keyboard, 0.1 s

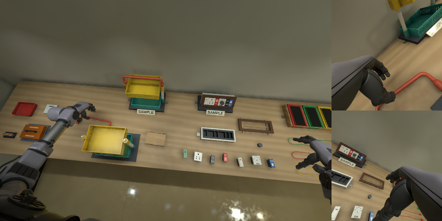R 565 613 76, 0 100 0, 34 0 94, 96, tips 15 -12 123, 26 105 124, 5 106 125, -16 106 122, -40 102 103. L -492 843 350, -1 100 -6, -26 -6 -96, 40, tips 15 -19 124, 23 -74 125, 5 -75 125, -13 -75 122, -34 -75 109. Base. Head 20 66. Camera 937, 0 91 41, 100 0 0

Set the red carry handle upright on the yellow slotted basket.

L> f10 s1 x1
